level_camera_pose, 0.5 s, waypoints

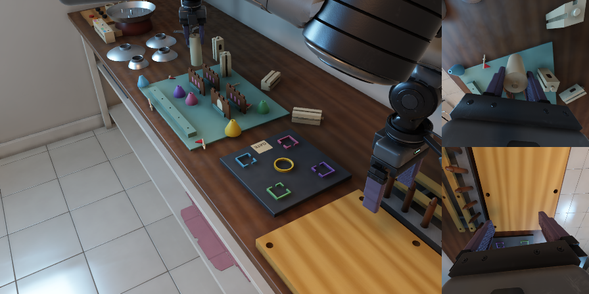R 287 527 532, 0 100 0, -80 0 -60, 94. L -122 609 1443, 0 100 0, 100 0 2, 43. Base. Camera 748, -2 61 79, 100 4 0
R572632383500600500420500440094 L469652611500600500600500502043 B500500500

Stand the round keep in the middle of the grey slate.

L477638593500600500600500502037
